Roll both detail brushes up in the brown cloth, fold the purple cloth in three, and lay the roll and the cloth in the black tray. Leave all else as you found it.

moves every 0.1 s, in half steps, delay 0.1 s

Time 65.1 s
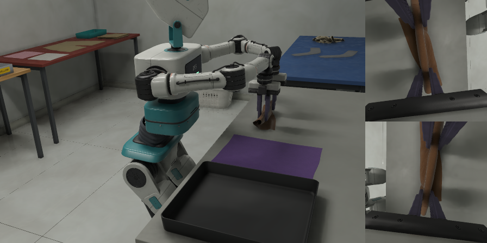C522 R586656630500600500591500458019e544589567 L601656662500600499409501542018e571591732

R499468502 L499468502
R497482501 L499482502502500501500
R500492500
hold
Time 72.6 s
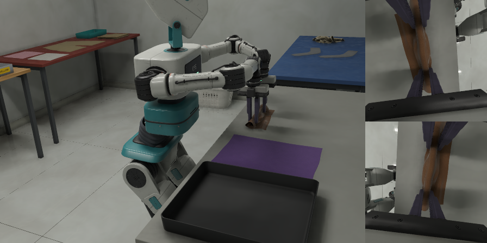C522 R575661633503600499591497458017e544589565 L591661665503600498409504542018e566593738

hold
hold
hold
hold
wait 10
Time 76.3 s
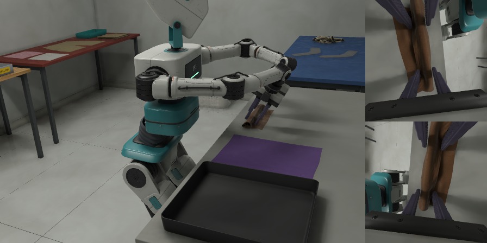C522 R573660634458589519581546462039e544600572 L588660667459589519419455537039e579594719

R509496496 L509496496e502490492
R509498496 L509498496
R509496496501500498500 L509496496501500498500
R517478493496500491500 L515478492496500491500
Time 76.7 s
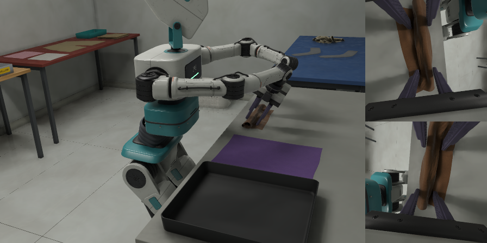C522 R574659633458589519581546463043e544600573 L590659666459589519419455537043e579593718

R521468490492500485500 L521468490492500485500
R512476495495500488500 L514476494495500488500
R504494497
hold
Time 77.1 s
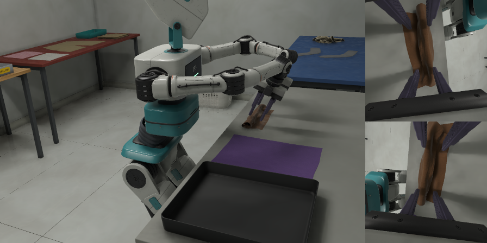C522 R578654632466593516584538461043e544595572 L593654664466593515416463539043e578590719

hold
hold
R500500500
R502486488497500494493 L501488489497500494493
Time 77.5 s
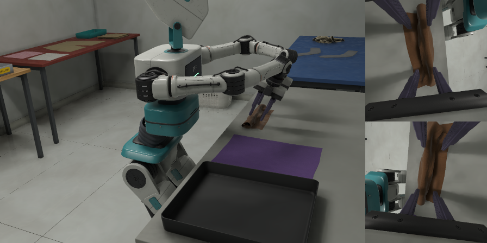C522 R578654632466593516584538461043e544595571 L593654664466593516416463538043e578590719

R505462469490500479500 L505464469490500479500
R504458439489500474500 L506458440488500476500
R498476411493502483500 L502476413491500482500
R499496394496502491500 L502494395497502489500
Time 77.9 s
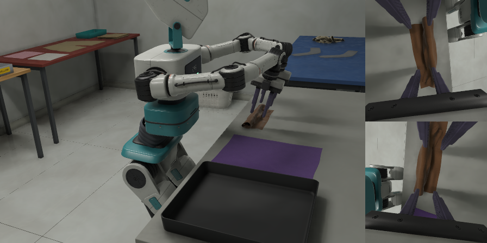C522 R578648622480597510588522459036e543589562 L594648655479597509412477540036e578587719

R499502389497500494500 L502502391497502492500e524490418
R498502391495500493500 L500502392495500493500e519488415
R497502393494502495500 L500502394495500493500e514490413
R497504393496502495500 L501502393496502491500
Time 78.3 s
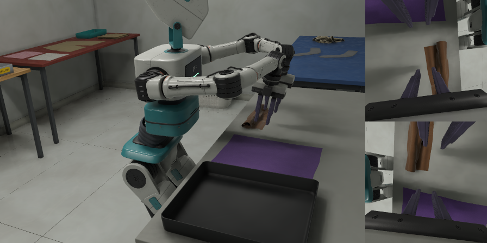C522 R578648598486599507589516458036e537588541 L594648631485599507411483542036e583585701

R496504390497500494500 L501502393494502490500
R495502392495500493500 L499502394494502490500
R497502393495502493500 L500502394496500491500
R498502391495502493500 L501502393495500493500e483494406
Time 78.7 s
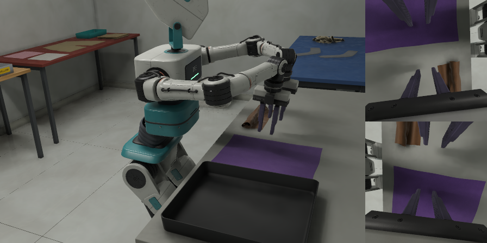C522 R577648574491600504590510457036e527588525 L594648608491600505410490543036e584584681

R498502391495502493500 L501502393493502492500
R499504394495502493500 L503504394494502490500
R502510395495500493500 L508512396496502491500
R515524409497500494500 L518524413497502492500
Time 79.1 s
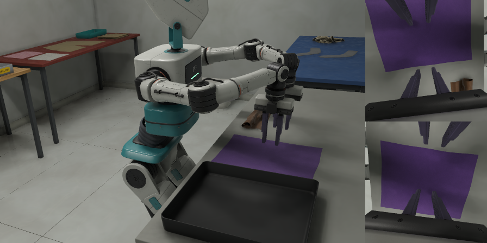C522 R577649550497600501589503455036e515589513 L595649584497600501410497544036e579584659

R530538437 L531538440
R529536465498500499500 L533536467497500496500
R515518488 L519520490
hold
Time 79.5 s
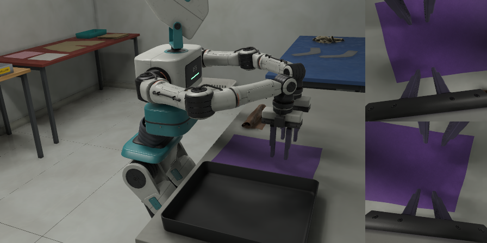C522 R582656538499600501589501455036e512592511 L600656572500600500411500545036e570590641

hold
hold
R507518495 L507518495
R514534491 L512534490500498500500
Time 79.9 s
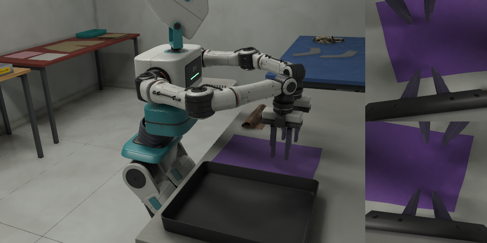C522 R583656538500600500589500455036e512592511 L600656572500600500411500545036e571590642

R511538492 L509538491
R504530497 L506530497
R499522502 L502520501
R497514501500500500489 L499514502500500500489
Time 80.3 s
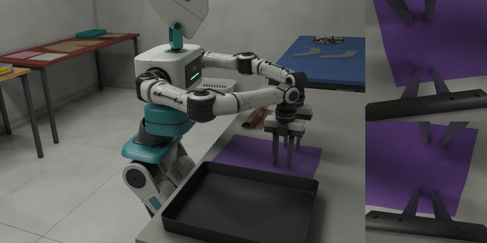C522 R584664537499600500589501455036e514595512 L602663571500600500410500544036e568594638

R495508502500500500500 L496506503
R489508503500500500490 L491504504500500500490
R487508504 L488504505500500500490
R487508504500500500490 L488504505500500500490e511492517
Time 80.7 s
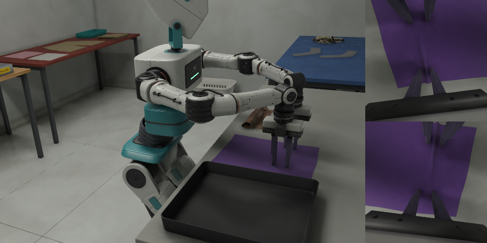C522 R583664537500600500589500455026e513596511 L601664572501600500410501544025e570595640

R487508504500500500490 L488504505499500502490
R486508506499500502490 L486506506499500502490
R489508503501500503490 L490506506
R495508502502500501490 L496504503502500501492
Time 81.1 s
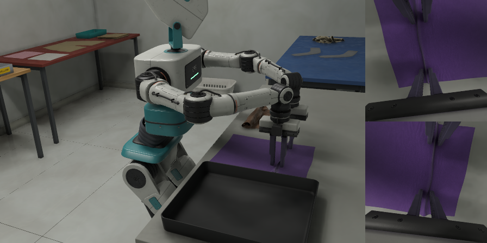C522 R580664539500600500589500455016e511596510 L598664573500600499410501544016e572594644

R498508499500500500492
R498508499499500502494 L500504500500500500492
L500504500500500500495
hold
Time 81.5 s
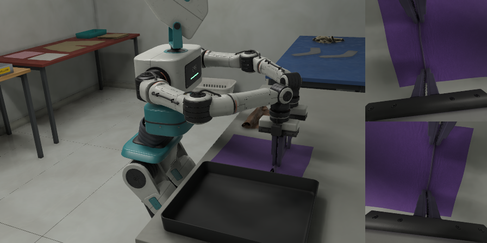C522 R580664539500600500589500455005e511596510 L598664573500600499410501544006e573594644

hold
hold
hold
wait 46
R489480503e493482496 L491476504
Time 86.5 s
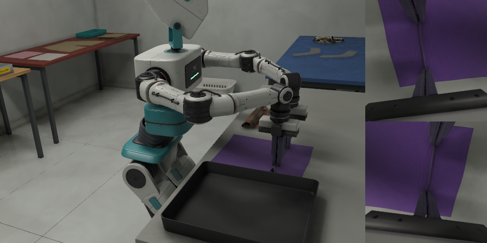C522 R580664539500600500589500455004e511596510 L598664573500600500410500544002e573593644

R479450510500500500500 L479448510
R463430519499500497495 L462430521498500499500
R442434529499500497500 L443434527499500497500
R428450535497500496500 L430452536500500496500e518456552
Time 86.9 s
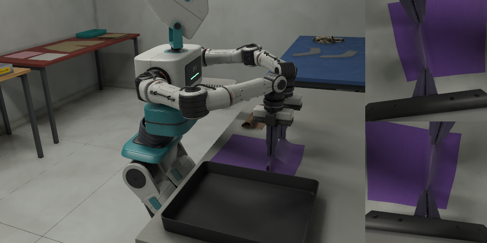C522 R574653542501600499589499455003e508591508 L592653576502600499410502544002e575588649

R422470538497500494500 L421470540498500495500e517462554
R432488535498500495500 L431486534497500496500
R466496518 L464498517
hold
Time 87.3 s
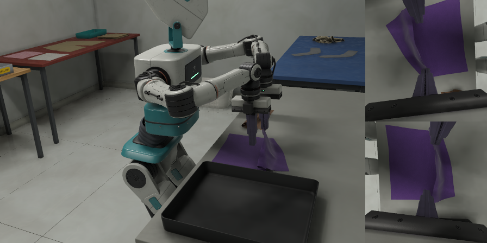C522 R559647549506600497589493456000e498588503 L577647583506600497410507544002e579580660

hold
hold
R500500500500500500500
R500500500 L500500500
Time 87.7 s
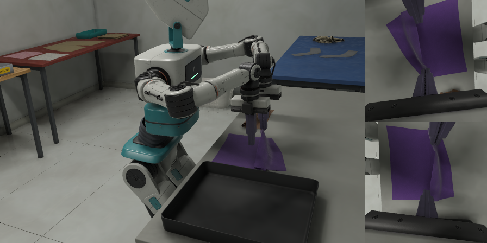C522 R559647549505600497589494455000e498588503 L577647583505600497410506544002e579580660

hold
R500500500500500500536
R506510501494500490500
R512522504488500476500
R512528506483500467500
